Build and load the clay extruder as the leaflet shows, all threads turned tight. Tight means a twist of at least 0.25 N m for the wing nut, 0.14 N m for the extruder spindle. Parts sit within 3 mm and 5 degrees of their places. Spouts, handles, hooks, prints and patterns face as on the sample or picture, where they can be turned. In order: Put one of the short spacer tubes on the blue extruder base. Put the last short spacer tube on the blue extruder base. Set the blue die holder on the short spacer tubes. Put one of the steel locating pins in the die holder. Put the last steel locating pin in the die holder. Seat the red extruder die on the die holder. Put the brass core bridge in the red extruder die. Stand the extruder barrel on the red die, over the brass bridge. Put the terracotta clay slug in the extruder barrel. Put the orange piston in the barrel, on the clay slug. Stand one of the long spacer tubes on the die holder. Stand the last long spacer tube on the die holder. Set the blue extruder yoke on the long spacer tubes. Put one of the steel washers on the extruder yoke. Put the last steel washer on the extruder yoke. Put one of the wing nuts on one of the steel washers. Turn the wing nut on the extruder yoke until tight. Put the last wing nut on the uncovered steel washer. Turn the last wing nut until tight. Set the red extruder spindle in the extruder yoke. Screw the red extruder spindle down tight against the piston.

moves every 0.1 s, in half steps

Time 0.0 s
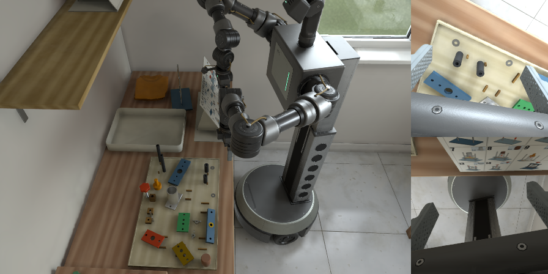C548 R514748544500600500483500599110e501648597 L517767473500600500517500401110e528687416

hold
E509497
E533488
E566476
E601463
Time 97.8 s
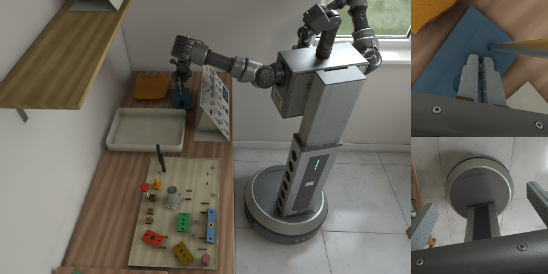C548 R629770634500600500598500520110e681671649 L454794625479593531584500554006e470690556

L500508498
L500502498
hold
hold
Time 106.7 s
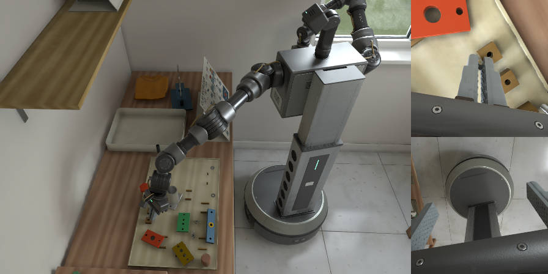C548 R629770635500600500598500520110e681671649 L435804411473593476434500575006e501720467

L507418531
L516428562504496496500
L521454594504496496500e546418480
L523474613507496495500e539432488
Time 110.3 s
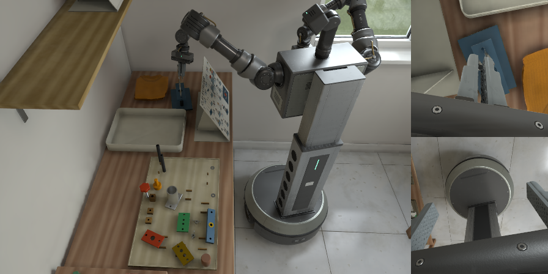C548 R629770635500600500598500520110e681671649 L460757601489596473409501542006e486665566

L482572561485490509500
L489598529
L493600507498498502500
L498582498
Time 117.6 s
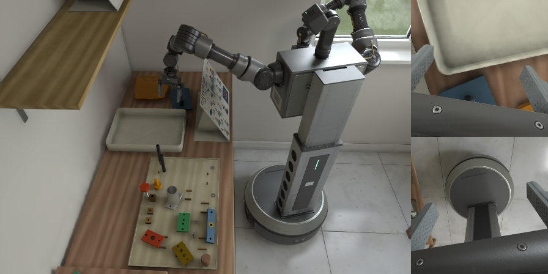C548 R629770635500600500598500520110e681671649 L444777574488595470411503546107e476675550

L502500500
hold
hold
B497500505
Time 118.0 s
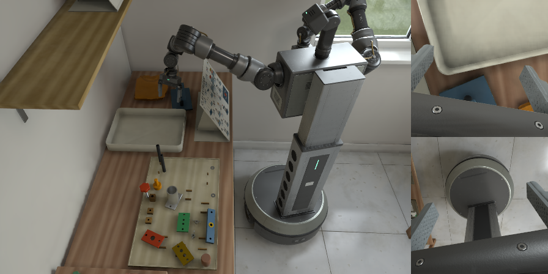C548 R629770635500600500598500520110e681671649 L444778574488595470411503546107e476675550

B488500518
L500498496 B476499537
R499496492 B466498555
L498498484 B460497566
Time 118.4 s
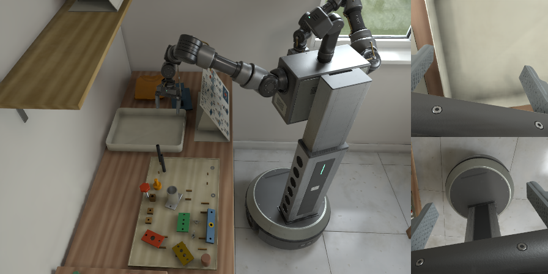C548 R621770625500600500595500531110e674671645 L444777543491595469407503536107e477675529

B458497565
B463498557
B471498543
L503496509 B484499525
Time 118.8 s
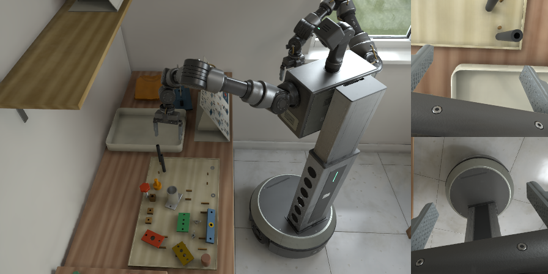C548 R612770608500600500589500545110e659671637 L449777500496595469402503521107e485675488

L500500511
R500504506 L498502512
hold
R502500501
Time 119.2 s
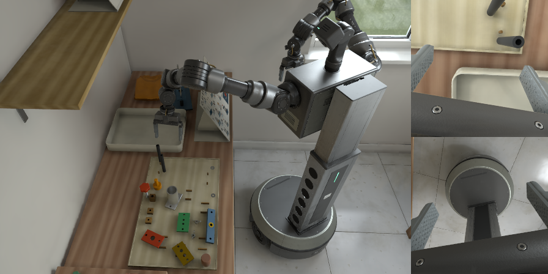C548 R611771609500600500589500545110e658671636 L449778501496595468402503521107e486675486

hold
hold
hold
hold
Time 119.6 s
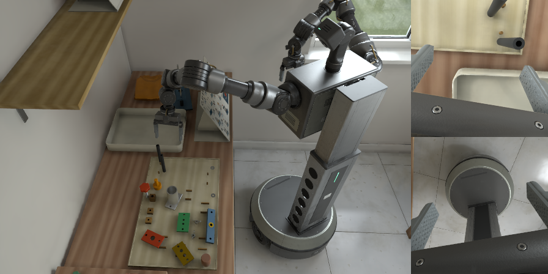C548 R611770608500600500589500545110e658671636 L449777500496595468402503521107e486675486

hold
hold
hold
L500500483
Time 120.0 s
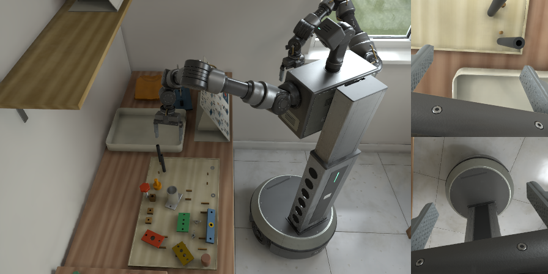C548 R611770608500600500589500545110e658671636 L449777500496595468402503521107e486675486

L496500464501502498500
L494502431503506499500
L492504403503508497500
L492506386503508497500
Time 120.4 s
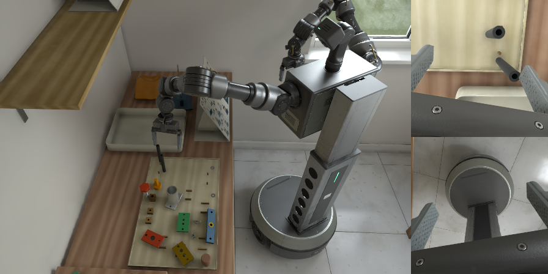C548 R611770608500600500589500545110e658671636 L448778485496595470403504525107e488676476

L489506382503508497500
L490506385501508496500
L490506385501508498500e526492454
L491508383501508498500e524494460
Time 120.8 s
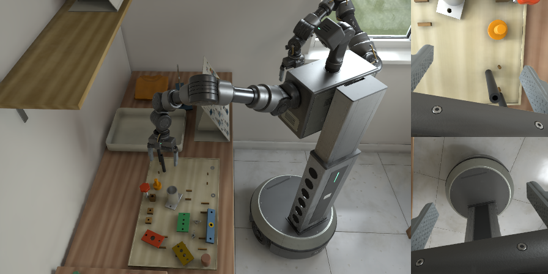C548 R611770608500600500589500545110e658671636 L446780462497596472405506530107e493675464

L491510379503508497500e519500462
L491512383503508497500
L489514382503508499500
L490518385501508498500
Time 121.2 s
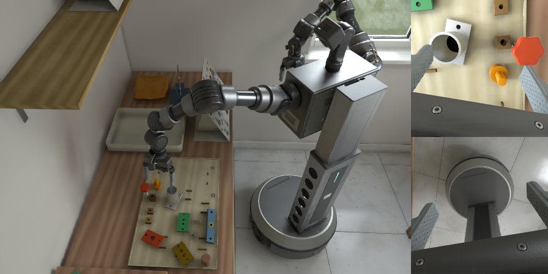C548 R611770608500600500589500545110e658671636 L444782441497597474407507535107e497676456

L490520385501508496500
L490524385501508496500
L490528385501508496500
L491534388501508496500
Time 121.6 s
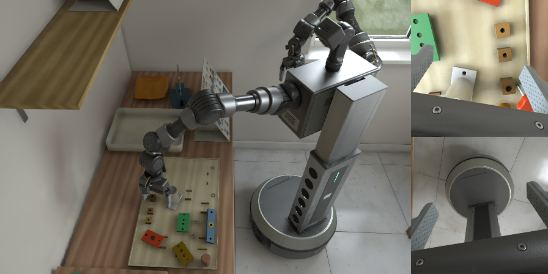C548 R611770608500600500589500545110e658671636 L442787415499597476409509541107e496684451

L490542391503508499500
L493554401503508499500
L493562416501508498500
L495560445501506498500
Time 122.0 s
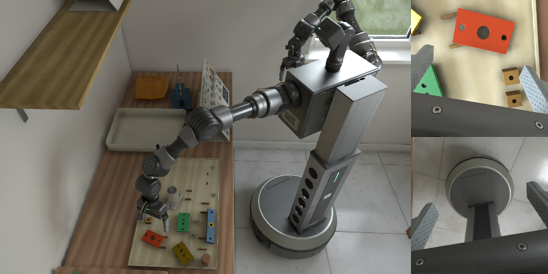C548 R611770608500600500589500545110e658671636 L441798397500598478412510547107e493700447

L497548475501504498500
L498526493
hold
hold
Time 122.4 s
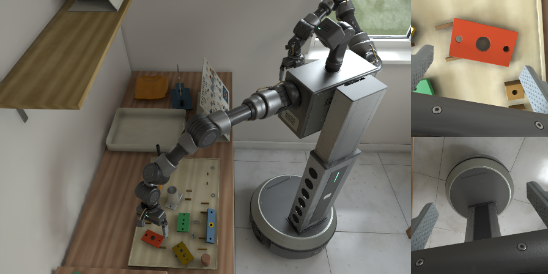C548 R611770608500600500589500545110e658671636 L440803395500598478413510548107e492708446

L502500501
hold
hold
hold
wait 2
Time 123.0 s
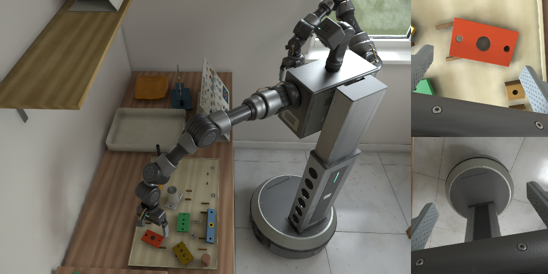C548 R611770608500600500589500545110e658671636 L440803395500598478413510547107e492708446

L499510502497500501500
L497520501495498502500
L499532502495498502500
L502534501
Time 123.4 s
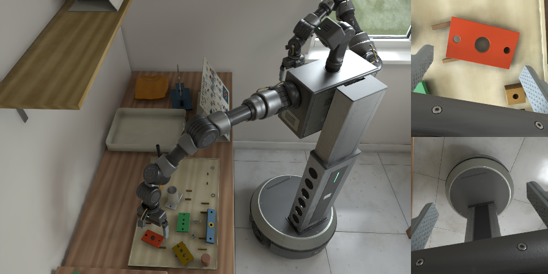C548 R611770608500600500589500545110e658671636 L440807395499597476412511546107e491710447

L502530501
L502520501
L503508499499500502500
hold
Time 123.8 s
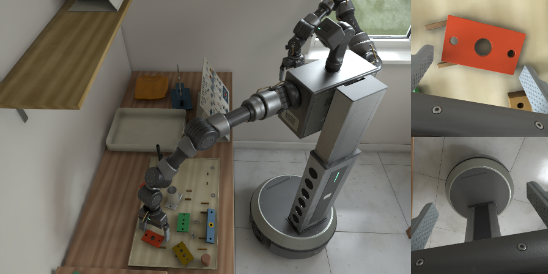C548 R611770608500600500589500545110e658671636 L440811395498597475412510546107e491713447

hold
L500500500
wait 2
L500500500500500500494
hold
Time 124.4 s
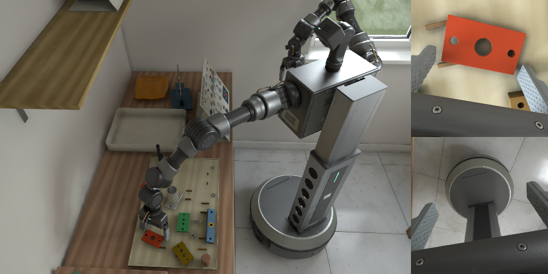C548 R611770608500600500589500545110e658671636 L440811395498597475412510546101e491713447

L500500500500500500494
hold
L500498500500500500494
hold
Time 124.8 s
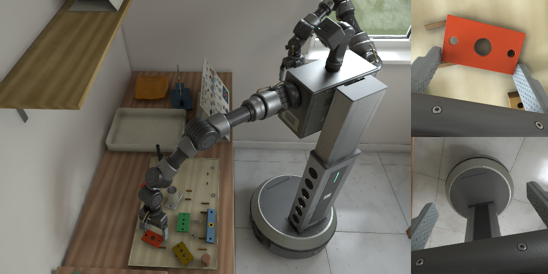C548 R611770608500600500589500545110e658671636 L440811395498597476412510546090e491713447

L500498500500500500494
L500500500
L500500500500500500494
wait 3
L502484501
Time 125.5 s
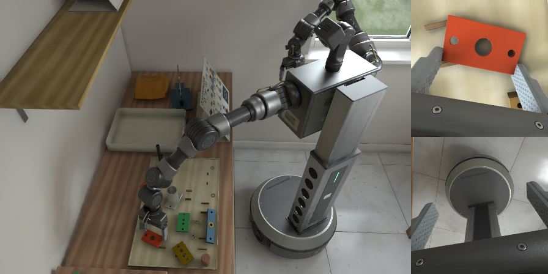C548 R611770608500600500589500545110e658671636 L440811395498597475412510546086e491713447

L502466507
L503442525500502500500
L504430551500506500500
L505424577499510502500
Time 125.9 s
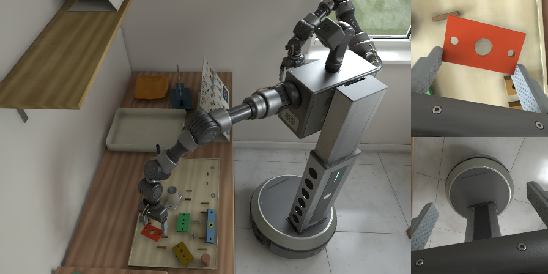C548 R611770608500600500589500545110e658671636 L441802399498597475413510548086e493702447

L503430598501514503500
L503440610502514501500
L505450611502514501500
L505458615502514501500
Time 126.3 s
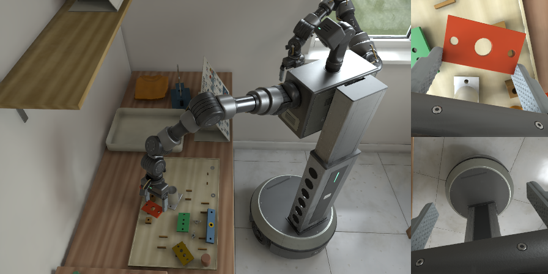C548 R611770608500600500589500545110e658671636 L441789420494597475418509556086e496684450

L505462615502514501500
L505466617502514501500
L506470618503514503500
L506474618503514503500
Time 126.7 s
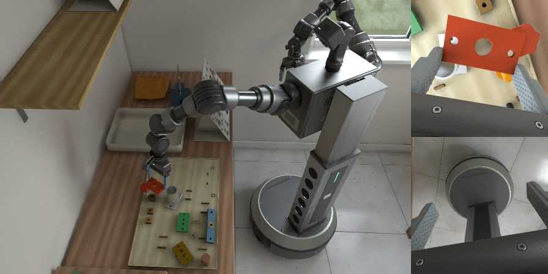C548 R611770608500600500589500545110e658671636 L442782443490597477423507564086e498675455

L506476618502514501500
L506480620502514501500
L506484620502514501500
L506488620501514503500
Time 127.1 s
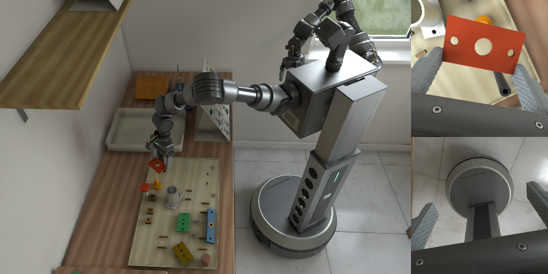C548 R611770608500600500589500545110e658671636 L443778467487597479430506571086e497671461

L505490622501514503500
L507496622504514501500
L505500622504514501500
L505508622502514501500
